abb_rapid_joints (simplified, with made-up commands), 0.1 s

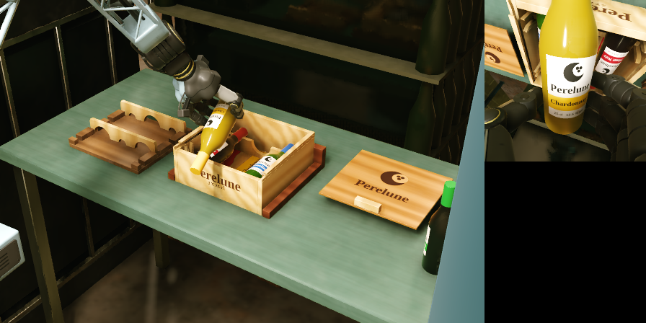R joints 27 26 15 114 111 -12 136, 777 -214 1116, 55 -23 -80, 2 96 -27, 56, tips 0 -41 176, 30 38 178, 0 39 178, -30 38 178. Torso joints 586. Base. Camera -517 -1005 1943, 73 42 -54, 49 -87 0
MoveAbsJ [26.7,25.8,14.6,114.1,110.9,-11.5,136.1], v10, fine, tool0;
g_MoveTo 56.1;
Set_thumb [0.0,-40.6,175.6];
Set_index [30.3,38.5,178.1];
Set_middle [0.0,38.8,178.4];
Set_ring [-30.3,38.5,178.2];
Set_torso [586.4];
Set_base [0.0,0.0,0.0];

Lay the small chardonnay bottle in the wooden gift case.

MoveAbsJ [35.2,28.9,24.1,110.4,121.1,-13.8,126.5], v400, fine, tool0;
g_MoveTo 41.5;
Set_thumb [0.0,-19.4,170.7];
Set_index [30.3,26.2,175.3];
Set_middle [0.0,25.8,176.1];
Set_ring [-30.3,26.6,176.1];
Set_base [-0.2,0.0,0.0];
